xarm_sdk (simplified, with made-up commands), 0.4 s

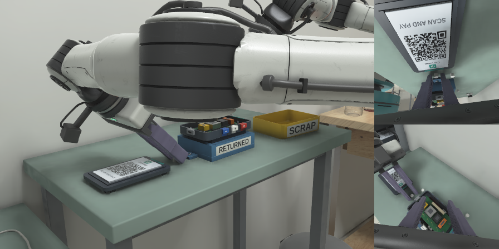R 495 63 91, 58 24 -78, 34 -94 -4, 58. L 506 169 17, -19 -68 -71, 96 -27 0, 22. Base. Camera 97 722 257, 55 -80 -26, -83 -56 -3
right.set_servo_cartesian([495.2, 63.4, 90.8, -177.2, -39.0, 18.4])
right.set_gripper_position(383)
left.set_servo_cartesian([505.9, 168.5, 17.0, -179.7, 44.9, 74.7])
left.set_gripper_position(144)
base.move(0.0, 0.0, 0.0)

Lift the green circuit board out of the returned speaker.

right.set_servo_cartesian([498.5, 60.4, 89.1, -178.3, -37.1, 1.9])
left.set_servo_cartesian([506.0, 168.2, 17.0, -179.7, 44.8, 74.8])
